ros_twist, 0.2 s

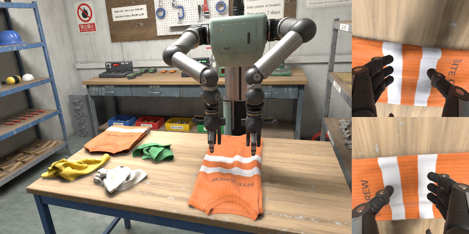R 580 -68 906, 0 0 -100, -100 -4 0, 65, tips 0 -42 145, 23 40 147, 0 40 146, -23 40 147. L 574 109 903, 0 -1 -100, 100 4 0, 65, tips 0 42 145, 23 -40 146, 0 -41 147, -23 -40 146. Base. Camera 1691 142 1449, -89 -30 -33, -29 95 -8

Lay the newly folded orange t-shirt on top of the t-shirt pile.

right_twist: {linear: {x: 0.002, y: 0.020, z: -0.003}, angular: {x: 0.00, y: 0.00, z: -0.04}}
right_gripper: {position: 0.066}
right_thumb: {thumb_x: 0.000, thumb_y: 0.000, thumb_z: 0.000}
right_index: {index_x: 0.000, index_y: 0.000, index_z: 0.000}
right_middle: {middle_x: 0.000, middle_y: 0.000, middle_z: 0.000}
right_ring: {ring_x: 0.000, ring_y: 0.000, ring_z: 0.000}
left_twist: {linear: {x: 0.010, y: 0.013, z: 0.001}, angular: {x: 0.00, y: 0.00, z: -0.04}}
left_gripper: {position: 0.066}
left_thumb: {thumb_x: 0.000, thumb_y: 0.000, thumb_z: 0.000}
left_index: {index_x: 0.000, index_y: 0.000, index_z: 0.000}
left_middle: {middle_x: 0.000, middle_y: 0.000, middle_z: 0.000}
left_ring: {ring_x: 0.000, ring_y: 0.000, ring_z: 0.000}
cmd_vel: {linear: {x: 0.000, y: 0.000}, angular: {z: 0.00}}
